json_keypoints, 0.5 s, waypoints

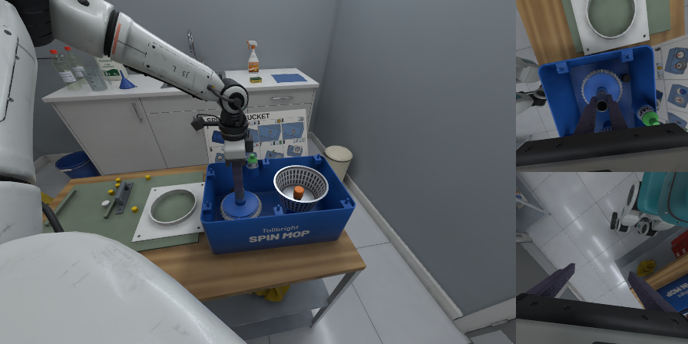R 301 -300 321, 0 0 -100, 0 100 0, 128. L 444 326 175, 0 0 -100, 77 64 0, 24. Base. Head 34 40. Camera 140 48 567, 63 43 -65, 56 -83 0
{"right": {"points": [300.8, -299.9, 441.4, 300.7, -374.1, 321.5, 300.8, -226.1, 321.2]}, "left": {"points": [444.2, 325.5, 295.3, 461.1, 339.6, 175.3, 427.0, 311.4, 175.3]}, "base": [0.0, 0.0, 0.000], "head": [0.599, 0.701]}

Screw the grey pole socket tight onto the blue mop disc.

{"left": {"points": [444.3, 325.2, 288.3, 459.1, 337.4, 168.3, 429.5, 312.9, 168.3]}}
